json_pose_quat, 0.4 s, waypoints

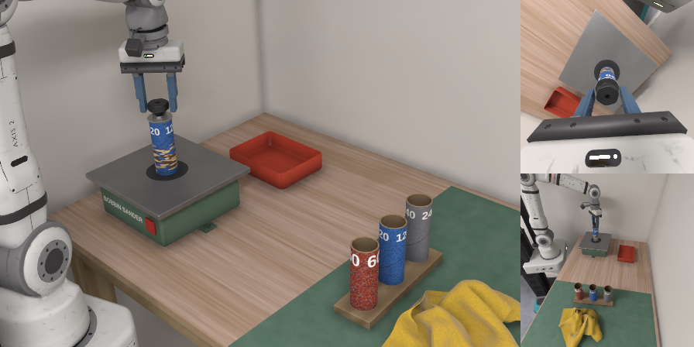R 443 -1 231, -1 1 -100, -39 92 1, 46. Camera -553 -755 773, 76 42 -50, 45 -89 -6
{"arm": {"position": [0.443, -0.001, 0.231], "rotation": [0.002, 0.200, -0.980, -0.004], "gripper": 0.046}}

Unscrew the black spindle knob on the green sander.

{"arm": {"rotation": [0.002, 0.123, -0.992, -0.003], "gripper": 0.027}}
